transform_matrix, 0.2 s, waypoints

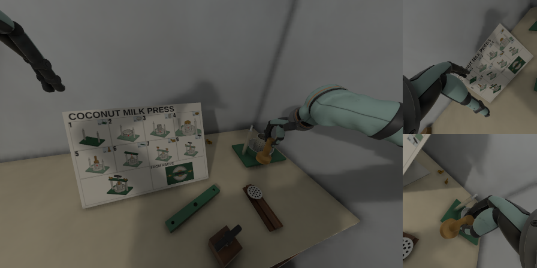R 548 -348 180, 0 1 -100, 100 -2 0, 16, tips 12 24 104, 18 53 105, 4 52 104. L 426 146 391, 0 0 -100, -100 0 0, 81, tips 13 10 103, 18 -89 104, 3 -90 105. Base. Camera 235 -21 455, 80 -20 -57, -20 -98 6
right matrix: 0.024 1.000 0.002 0.548 1.000 -0.024 0.008 -0.348 0.008 0.002 -1.000 0.180; gripper: 0.016; thumb: 0.012 0.024 0.104; index: 0.018 0.053 0.105; middle: 0.004 0.052 0.104
left matrix: 0.000 -1.000 -0.001 0.426 -1.000 0.000 0.001 0.146 -0.001 0.001 -1.000 0.391; gripper: 0.081; thumb: 0.013 0.010 0.103; index: 0.018 -0.089 0.104; middle: 0.003 -0.090 0.105
base: 0.000 0.000 0.000

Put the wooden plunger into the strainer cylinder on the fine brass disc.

right matrix: 0.076 0.997 -0.001 0.579 0.997 -0.076 -0.001 -0.384 -0.001 -0.001 -1.000 0.203; gripper: 0.001; thumb: 0.015 0.047 0.095; index: 0.016 0.037 0.098; middle: 0.004 0.046 0.102
left matrix: 0.000 -1.000 -0.001 0.426 -1.000 0.000 0.002 0.146 -0.002 0.001 -1.000 0.391
